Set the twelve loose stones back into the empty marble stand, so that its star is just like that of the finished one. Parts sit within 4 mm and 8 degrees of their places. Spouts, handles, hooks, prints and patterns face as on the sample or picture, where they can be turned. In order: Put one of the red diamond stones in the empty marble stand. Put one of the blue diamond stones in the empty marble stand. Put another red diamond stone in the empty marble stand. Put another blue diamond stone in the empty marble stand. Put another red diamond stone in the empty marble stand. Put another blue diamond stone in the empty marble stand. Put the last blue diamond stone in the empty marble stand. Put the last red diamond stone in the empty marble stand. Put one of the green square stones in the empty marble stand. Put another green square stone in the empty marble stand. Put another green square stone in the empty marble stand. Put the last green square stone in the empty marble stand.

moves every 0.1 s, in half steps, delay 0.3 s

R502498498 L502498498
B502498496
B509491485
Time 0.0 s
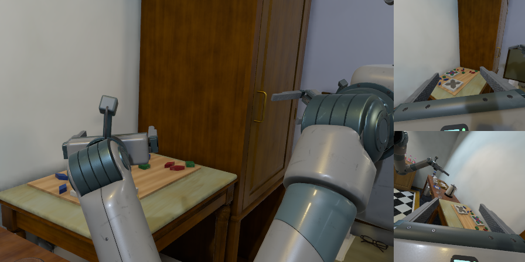C513 R574549552410508456457463582128e671611544 L462549442489507599599489511128e512605335

B518482470
B525474456
B531467445
B536461437
B539457432
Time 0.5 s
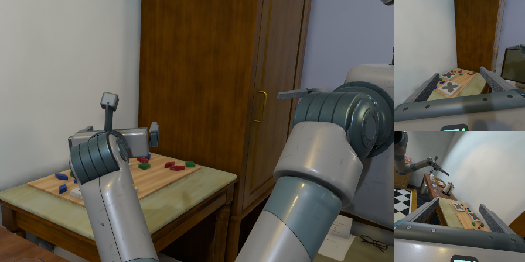C513 R584549563407508464464463585128e680611549 L463549464498507600599489503128e505605354

B539457430
B538458431
B535461435
B531466443
B525473454
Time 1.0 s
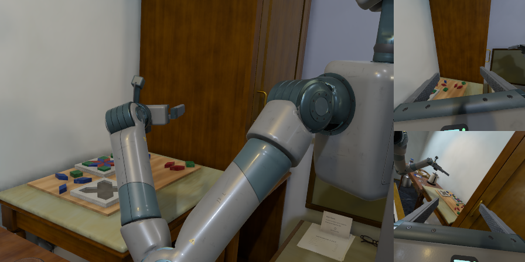C513 R623549598401508489487463592128e712611558 L481549533523507597597489477128e493605414

B519480467
B511489481
hold
R494496494
hold
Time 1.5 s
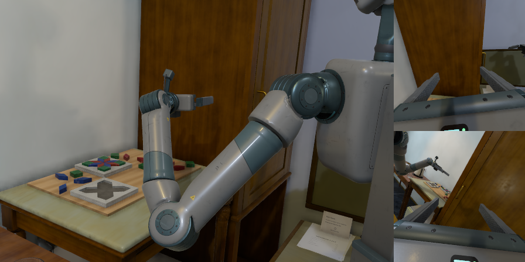C513 R651549613400507504501463593128e732611560 L501549571538507592592489463128e493605452

hold
hold
hold
hold
hold
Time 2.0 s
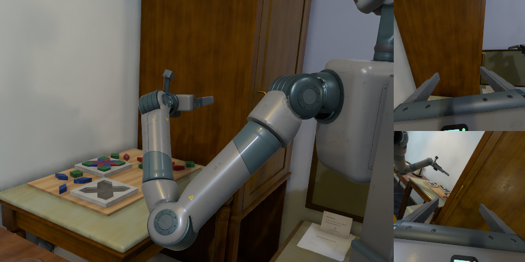C513 R650549612400508504501463593128e732611559 L499549570538507592592489463128e493605452

L494494496500502494500
L488490495503502488500
L476484493503504478500
L465478490506506468500
L455472487506508458500
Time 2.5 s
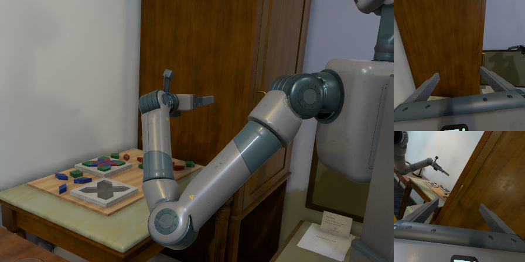C513 R650549613400507504501463593128e732611560 L499548570539506592592487462128e493605452

L451470487509508454500
L449470489507506452500
L448470491507504450500
L446470495505502450500
L446472497503502450500
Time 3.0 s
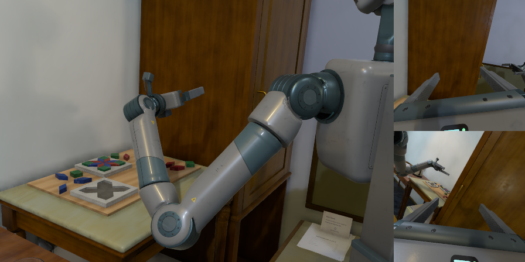C513 R650549613400508504501463593128e732611560 L490543568543490590583464457128e495608456

L444474501501500450500
L446474503499498452500
L446474507499496452500
L445474511499494452500
L447476515499492450500
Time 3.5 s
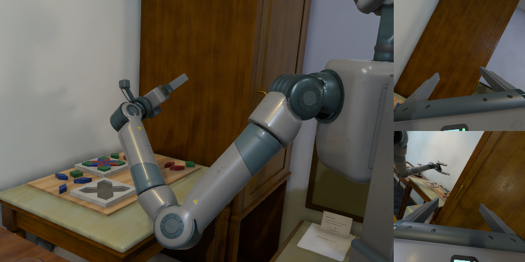C513 R650549613400508504501463593128e732611560 L478538568537474589564438455128e496609458

L449476519499490450500
L449480523501488452500
L448484525503486452500
L448492531503486452500
L450500533503484452500
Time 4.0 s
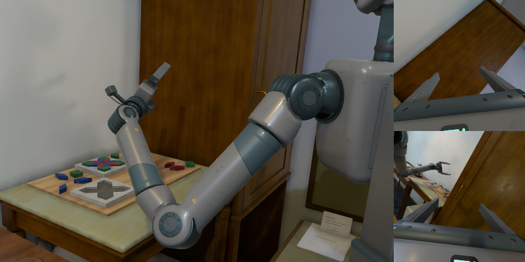C513 R650549613400508504501463593128e732611560 L467533571522464591540418458128e495609458

L450514533501484454500
L452526531503484454500
L452540527503484454500
L454552525503482452500
L456558528503482452500
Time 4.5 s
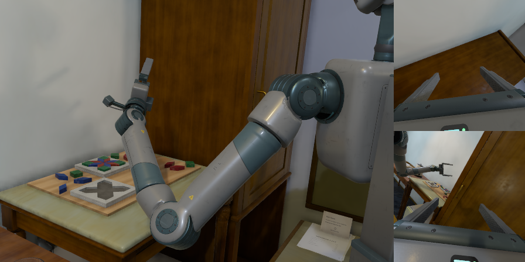C513 R650549613400508504501463593128e732611560 L456534579499460591515409460128e494607455

L460560532505484452500
L458562538503484454500
L454566539499482454500e413384487
L454568539495480456500
L458566534493476456500
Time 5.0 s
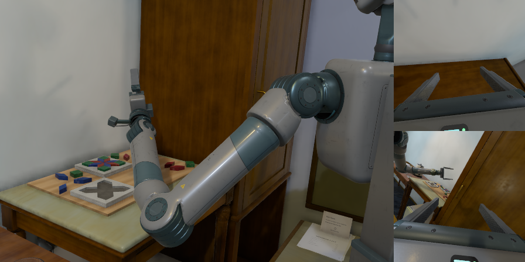C513 R650549612400507504501463593128e732611560 L447546586475461589488410457128e487597448

L466562532493476456500
L472558530493476456500
L476554529493476456500
L480552527493476456500
L483552525490476457500
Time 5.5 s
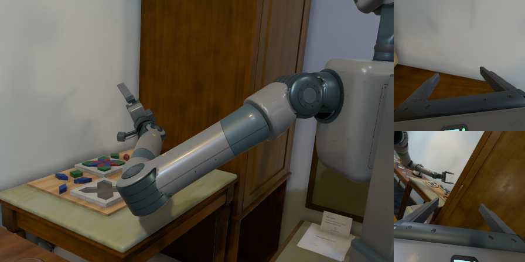C513 R650549613400508504501463593128e732611559 L439559594451476584466417456128e474581452

L485552525490476457500
L488548527488478457500
L490546528489480455500
L492546528489480455500
L495544526487480455500
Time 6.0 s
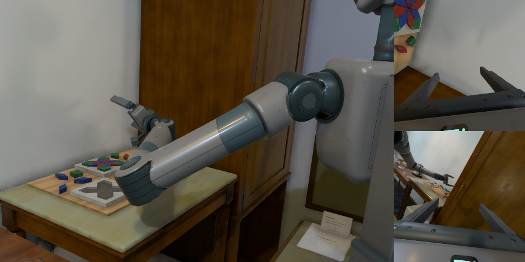C513 R650549613400508504501463593128e732611559 L434571600433499574449428453128e472583465

L497544526487482455500
L497542526487482455500
L499544526487484455500
L501540526487484453500
L503540526487484453500
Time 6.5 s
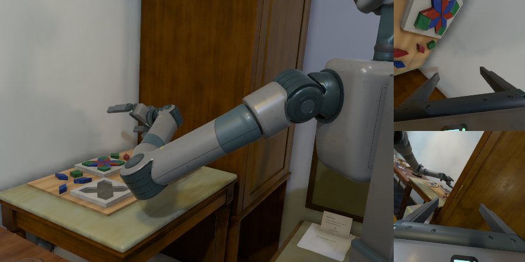C513 R650549613400508504501463593128e732611559 L432581606428528563435442451128e472586482

L505540526489484453500
L507540524489486453500e509492581
L507538524489486453500
L509538523489488453500
L509536521489488453500
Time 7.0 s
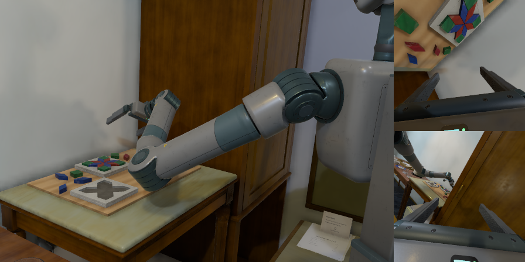C513 R650549613400508504501463593128e732611559 L432590611435556552424462447128e474586499

L511534521489488453500
L511532519489488453500
L511532519489490455500
L513528517490490457500
L511522511494492466500
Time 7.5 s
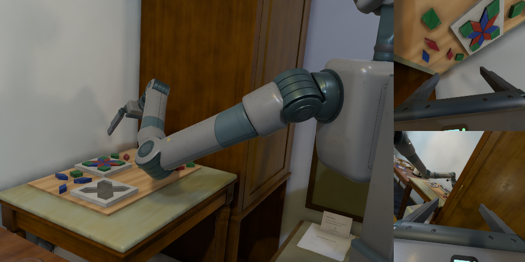C513 R650549613400508504501463593128e732611559 L434597616452577542420481443128e476584511

L510514507495494476500
L506506502497498486500
hold
hold
hold
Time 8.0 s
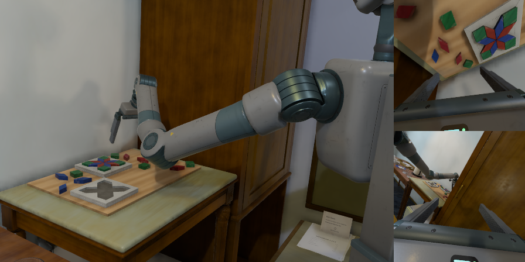C513 R650549613400508504501463593128e732611559 L436602619472590535421499439128e478580523

hold
hold
hold
L500498496
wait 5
L500506496500500500460
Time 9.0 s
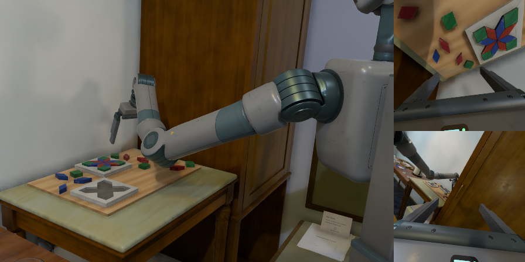C513 R650549613400507504501463593128e732611559 L436603619473590534421500439128e478579523

L496516492500498500460
L495536488500498500460
L495548488
L496548492
L498538494502500500460
L500522498502500500460
L500510498500500500463
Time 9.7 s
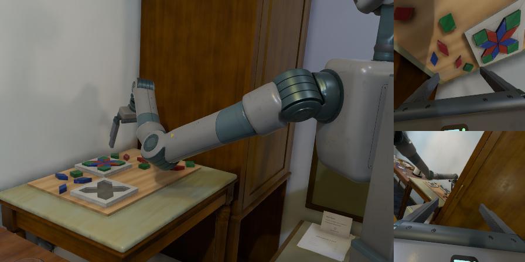C513 R650549613400507504501463593128e732611559 L435609618473590534421500438098e479583521

hold
hold
hold
hold
hold
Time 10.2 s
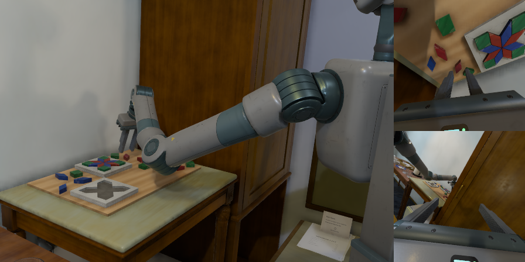C513 R650549613400508504501463593128e732611559 L435613617473590534421500438037e480584520

hold
L502502498
L502508498
L504516500502500502500
L502522500
L502522500
L500518498
hold
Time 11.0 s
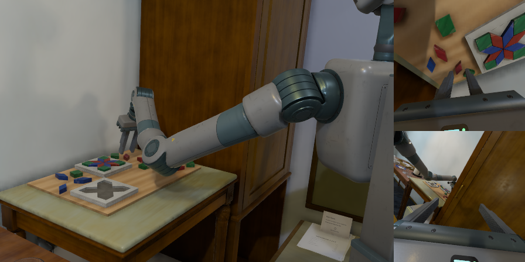C513 R650549613400508504501463593128e732611559 L435615618473590535421500438037e480585519

hold
hold
L502498498500500500463
hold
hold
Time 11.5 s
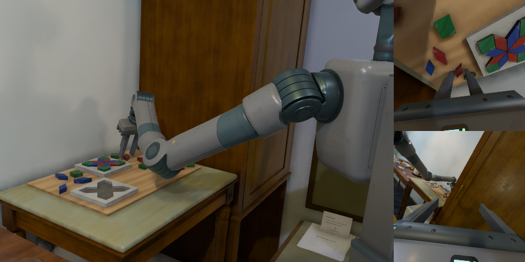C513 R650549613400508504501463593128e732611559 L435618618472590535421500438037e481586519

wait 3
L500480498
L500464494
L499450474500504500500
L501450448500506500500
L499456414500510500500
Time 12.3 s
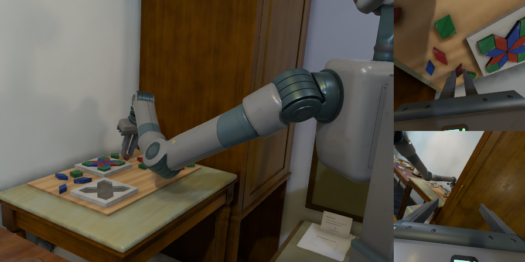C513 R650549613400508504501463593128e732611559 L435617618472590535421500438021e480586519

L498466388500514498500
L497474372500516498500
L500480364500516498500
L500484362498516500500
L500488362498518500500
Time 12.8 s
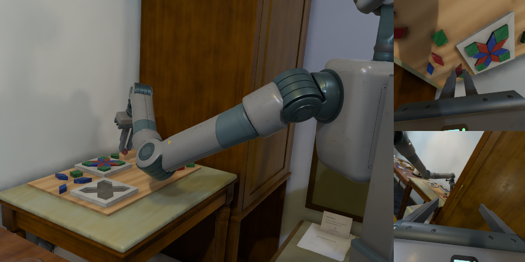C513 R650549613400507504501463593128e732611559 L435608603474589537418500443021e474585503

L500492362498518500500
L500494362498518500500
L500496360498516500500
L500498360500516500500e523504377
L498500362500516500500e534514388
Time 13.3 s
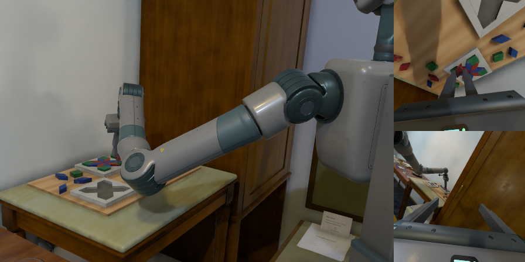C513 R650549613400507504501463593128e732611559 L434606575479589539411500454021e471584473

L498502362498516500500e542522398
L498506360498516500500
L500510362498516500500
L499514374498516500500
L498516390498512500500
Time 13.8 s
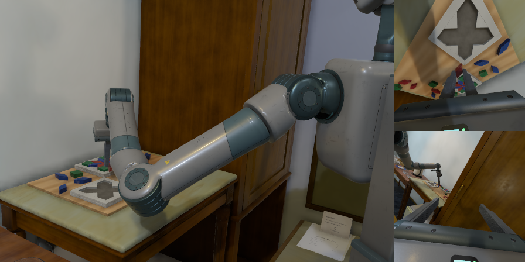C513 R650549613400507504501463593128e732611560 L434606547484589542407500464021e478587449

L499518420498508500500
L501518448
L502514472500502500500
L501506488500502500500
hold
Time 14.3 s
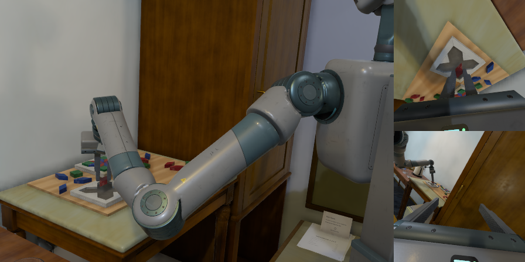C513 R650549612400508504501463593128e732611560 L433609526487590543404499473021e486590438

hold
L502498498
hold
hold
hold
L504498500
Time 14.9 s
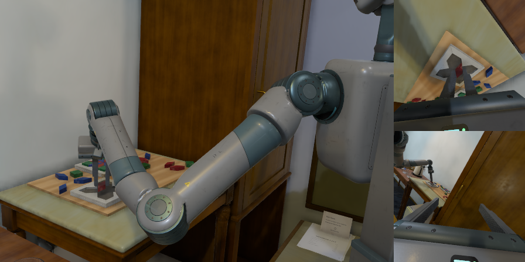C513 R650549613400508504501463593128e732611560 L433611522488590543403499474021e488591436

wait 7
L500500496500498500500
L500502492
L500510492
L500514494500498500500
L502518498
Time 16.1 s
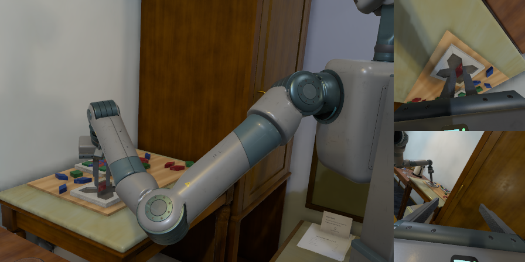C513 R650549613400508504501463593128e732611560 L434611522488590543403499474021e488592436

L502518498
L502516498
L500512498500500500510
L500506498500500500507
hold
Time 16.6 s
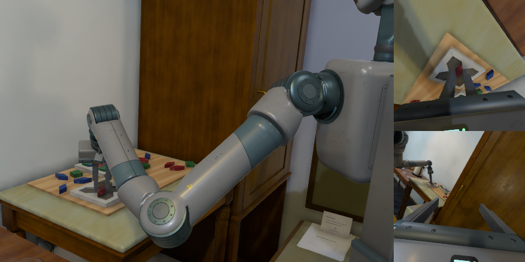C513 R650549613400508504501463593128e732611560 L433615522488590542404500473021e490593435

L502500500
hold
hold
hold
L502484498
L498472502
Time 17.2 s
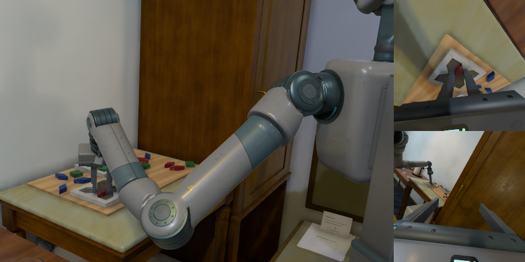C513 R650549613400508504501463593128e732611560 L433616522488590542404500473028e490594435

L487458515500498500500
L472454536498496500540
L452460563498492500540
L433470584496488498527
L424486598496488498500
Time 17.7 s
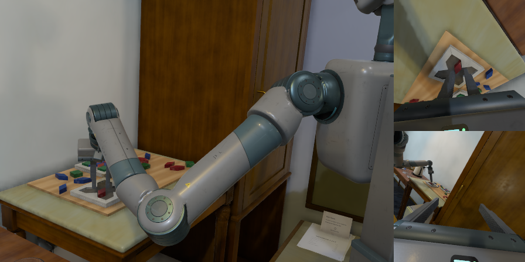C513 R650549612400508504501463593128e732611560 L432612523488590542404500472031e489592436

L420496602498486500500
L427510590498488500500
L438518575498490502500
L457524552500492502500
L476524531
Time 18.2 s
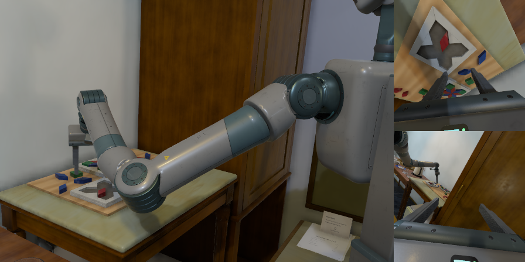C513 R650549613400508504501463593128e732611560 L416609544486591538407501464073e472578453

L491516516
hold
hold
hold
L502498498500500500500
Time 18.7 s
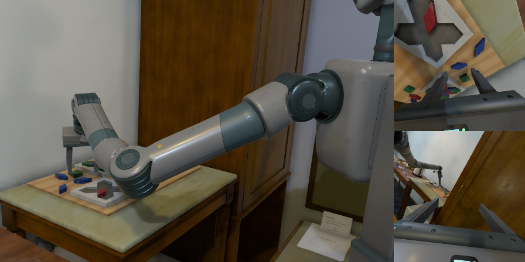C513 R650549613400508504501463593128e732611560 L410613551484591537408500461073e469576460

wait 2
L500502498
L500508500
L500518500
L500526500498500500500
L502526500
L502520500
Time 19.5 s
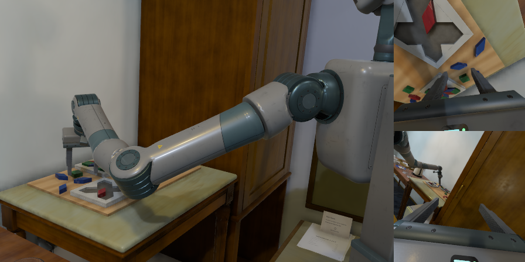C513 R650549613400508504501463593128e732611560 L410614551484591537408500461073e469577460

hold
L502502498
hold
L502498498500500500460
L502498498500500500460
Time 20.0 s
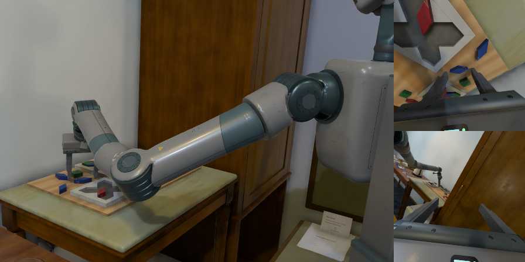C513 R650549613400508504501463593128e732611560 L410619551484592537408500461073e470578460

L502498498500500500460
L502498498500500500490
L502498498500500500490
L502498498500500500490
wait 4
L502480498
L502462498500498500500e496492504
L506450494502490500500
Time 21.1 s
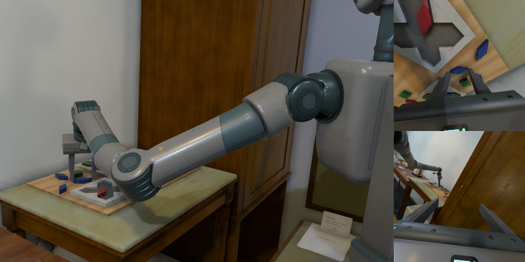C513 R650549613400508504501463593128e732611560 L410619551484592536408500461058e470578460

L513450489500478500500
L519460481500466500500
L521468475500458500500
L526476473500454500500
L524480473500452500500
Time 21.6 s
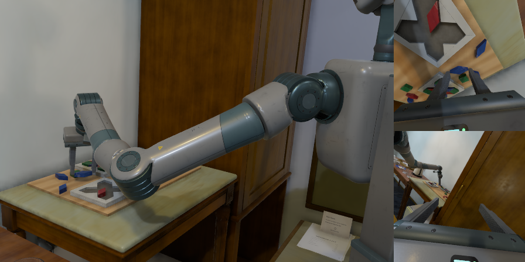C513 R650549613400508504501463593128e732611560 L411611550480592535412500452058e469577459

L526484471500450500500
L526488471500450500500
L526490469500450500500
L526492469500450500500e504504496
L528492470500450500500e493480486
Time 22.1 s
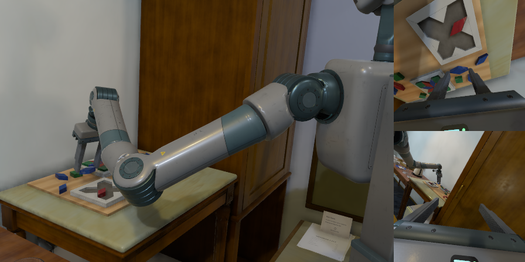C513 R650549613400508504501463593128e732611560 L416607544470592526434500425058e472581458

L528494470500450500500e483458475
L528494470500452500500e478444473
L528494470500452498500e475436475
L528496470500452498500e475432481
L528496470500450500500e473428484
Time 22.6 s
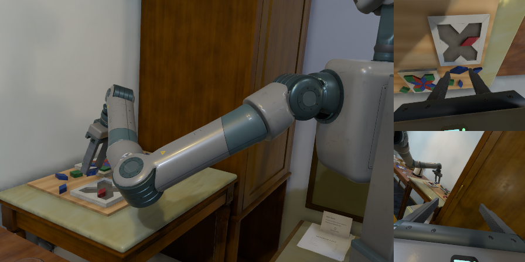C513 R650549613400508504501463593128e732611560 L421606538462591514465500406058e471577454

L530498470500450500500e472424490
L530500470500450500500e474424493
L530500470500450498500e474420497
L530502468500450498500e476418499
L532502470500450500500e476412505
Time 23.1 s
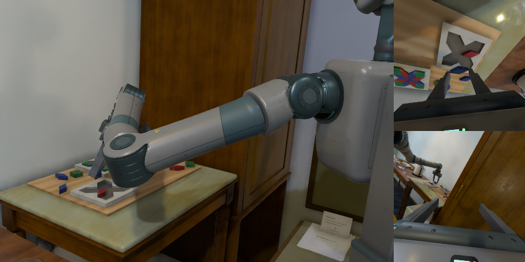C513 R650549613400508504501463593128e732611560 L427606532459591499500500400058e466563450

L532502470500450500500e478408507
L532506470500450500500e479408515
L532508470500450500500e483424517
L530510472500454500500e487442517
L528512474500460498500e491456514
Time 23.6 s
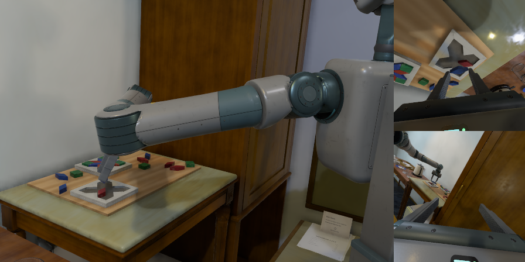C513 R650549613400508504501463593128e732611559 L433607526462591485536500407058e461545451

L521514481500470498500e495466512
R502498498e498496498 L515514485500480500500e495472510
L509510490e498484504
hold
L502498498502498500500
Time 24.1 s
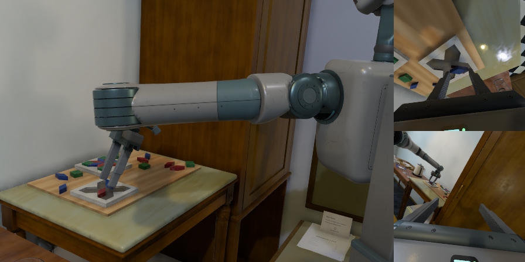C513 R650549613400508504501463593128e732610559 L438610522468591476559499419058e459535454

hold
hold
L502498496500500500500
hold
hold
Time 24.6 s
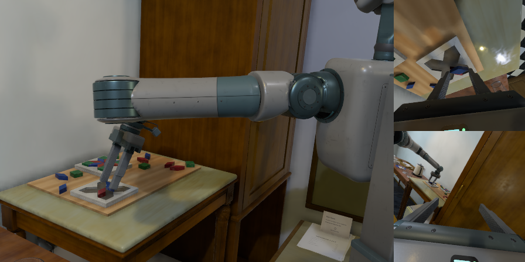C513 R650549613400508504501463593128e732610559 L438611521468592475561500421058e459533455

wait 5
L502496496
hold
hold
hold
L502500498
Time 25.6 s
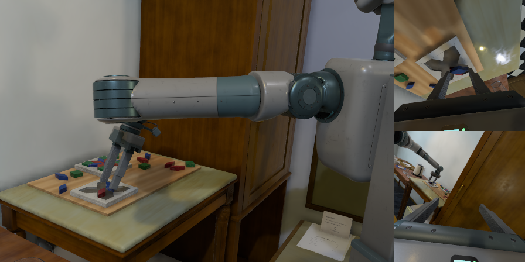C513 R650549613400508504501463593128e732610559 L438611521468592475561500421058e459533455

L502502498
L498510498e500510498
L494514496
L494516496
L498516498
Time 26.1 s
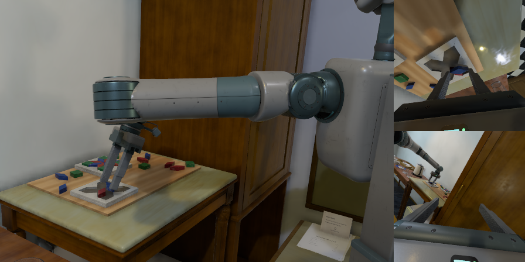C513 R650549613400508504501463593128e732611559 L438612521468592475561500421058e459534455

L502516498
L502514498500500500510
L502508496500500500508
L502504496
hold
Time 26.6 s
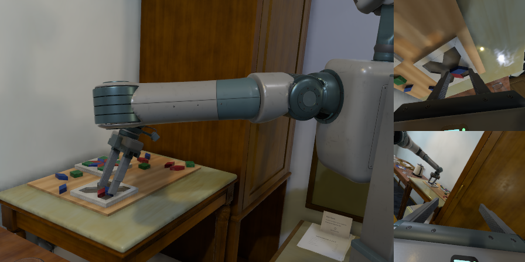C513 R650549613400508504501463593128e732611560 L437616521468592475561500421068e459537455

hold
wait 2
L502484498
L502472502
L505462524502506500500
L509462551500514500471e508608529
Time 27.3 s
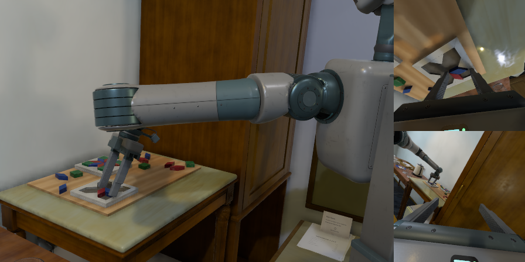C513 R650549613400508504501463593128e732611560 L437616521468592475561499421066e459537455

L516468579500522500500e513646559
L518474599500526502500e515644589
L521480617500530502500e512610611
L523482631500534502500e507570621
L524486640500536502500e503536624
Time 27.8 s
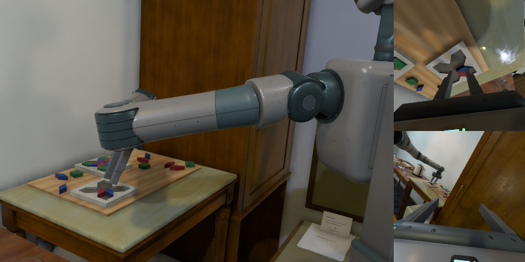C513 R650549613400508504501463593128e732611559 L439610532466592479553500415037e460555462

L526488642500538502500e501510622
L526492644500538502500e501494618
L526494644502538502500e502478612
L524498644502538502500e508480613
L524500644502538502500e516492609
